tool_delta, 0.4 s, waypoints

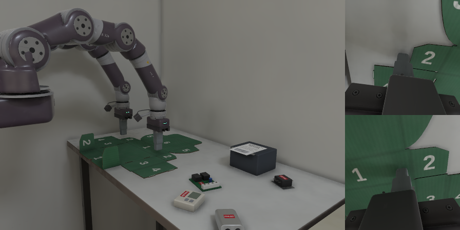R -58 345 1070, 0 100 0, 62 0 -79, 0. L -243 347 1309, -1 100 -1, 62 0 -79, 0. Base. Camera 375, 0 19 98, 100 0 0

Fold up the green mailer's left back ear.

R500504509500500500501 L501503508 B500500500
